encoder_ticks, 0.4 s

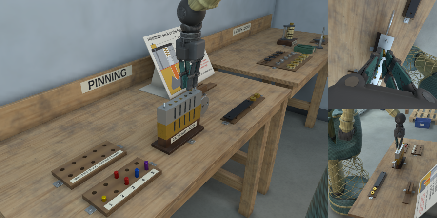R joints 169 5 -29 118 1 -50 -100, 542 -480 196, 0 0 -100, -94 33 0, 11. Torso joints 500. Camera 303 390 564, 32 -83 -46, -94 -35 -1
3967,2106,1723,3386,2059,1477,907,11,500

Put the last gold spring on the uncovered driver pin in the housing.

3965,2106,1725,3387,2059,1480,908,8,500
